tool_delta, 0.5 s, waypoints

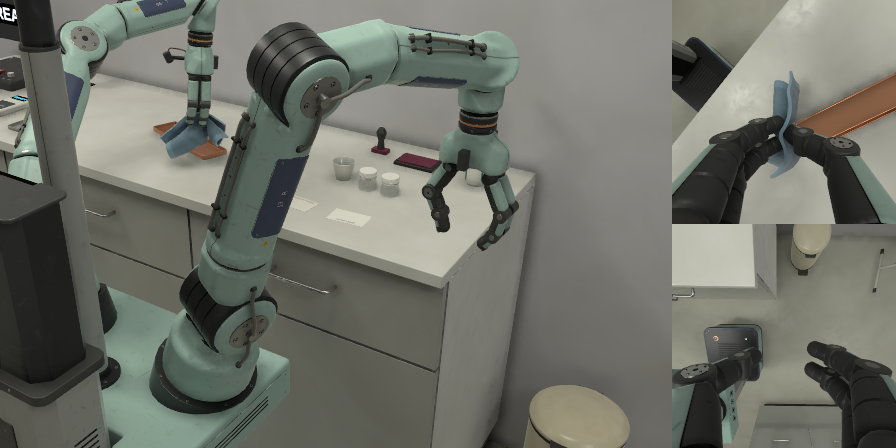R 230 584 1107, 0 100 0, 83 0 -55, 58, tips 0 -41 177, 15 39 178, -15 39 178. L -336 635 1777, -11 99 -7, -27 4 96, 0, tips 0 10 178, 15 -8 179, -15 -12 179. Camera 766, 1 46 89, 100 -2 0

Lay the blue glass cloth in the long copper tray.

R500500500500500500501t500500500i500500500m500500500 L502531494510493439500t500488495i500509497m500510496
